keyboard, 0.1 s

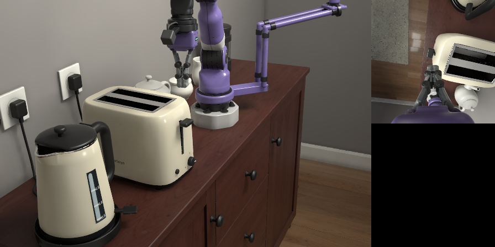R -18 362 1050, -3 99 -10, -97 0 26, 0. Camera 1416, -1 41 91, 100 3 0

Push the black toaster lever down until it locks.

> d2 f11 s4 k1 e3
